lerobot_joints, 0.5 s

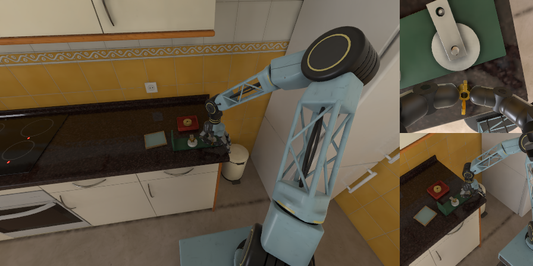R joints 39 39 51 115 137 -46 -29, 649 6 46, 1 0 -100, -39 -92 0, 11, tips 0 -20 157, 30 95 176, 0 14 159, -30 99 175. Torso joints 508. Camera 20 190 763, 71 -12 -69, -17 -99 0
{"j1.pos": 38.8, "j2.pos": 39.5, "j3.pos": 50.9, "j4.pos": 114.7, "j5.pos": 136.9, "j6.pos": -46.2, "j7.pos": -29.4, "grip.pos": 7, "thumb_x.pos": 0.0, "thumb_y.pos": -20.4, "thumb_z.pos": 157.0, "index_x.pos": 30.3, "index_y.pos": 95.5, "index_z.pos": 176.2, "middle_x.pos": 0.0, "middle_y.pos": 13.7, "middle_z.pos": 159.5, "ring_x.pos": -30.3, "ring_y.pos": 99.5, "ring_z.pos": 174.7, "t1.pos": 507.5}

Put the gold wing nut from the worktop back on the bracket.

{"j1.pos": 32.9, "j2.pos": 37.9, "j3.pos": 45.7, "j4.pos": 109.2, "j5.pos": 143.3, "j6.pos": -47.9, "j7.pos": -7.2, "grip.pos": 0, "thumb_x.pos": 0.0, "thumb_y.pos": -15.4, "thumb_z.pos": 154.7, "index_x.pos": 30.3, "index_y.pos": 95.0, "index_z.pos": 176.4, "middle_x.pos": 0.0, "middle_y.pos": 5.0, "middle_z.pos": 155.1, "ring_x.pos": -30.3, "ring_y.pos": 99.1, "ring_z.pos": 174.9, "t1.pos": 507.5}
